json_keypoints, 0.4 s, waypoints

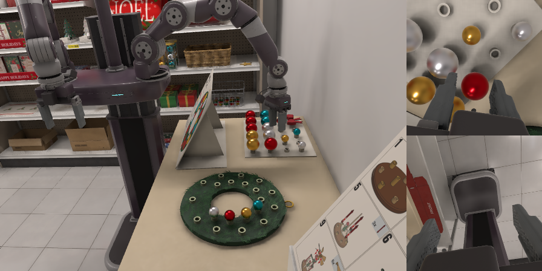R 349 -28 262, 0 0 -100, 0 -100 0, 94. L 105 652 109, 2 3 -100, 87 48 3, 44. Base. Camera 1136 501 616, -88 -12 -46, -9 99 -8
{"right": {"points": [348.9, -28.1, 381.7, 348.6, 28.8, 261.6, 348.7, -85.2, 261.7]}, "left": {"points": [102.9, 649.2, 229.3, 132.7, 667.6, 110.3, 77.1, 636.9, 108.5]}, "base": [0.0, 0.0, 0.000]}

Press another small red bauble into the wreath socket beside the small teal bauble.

{"right": {"points": [347.9, -27.9, 382.0, 347.7, 29.0, 261.9, 347.7, -85.0, 262.0]}, "left": {"points": [-43.8, 692.7, 204.4, -15.5, 707.8, 84.5, -70.4, 675.9, 84.3]}}
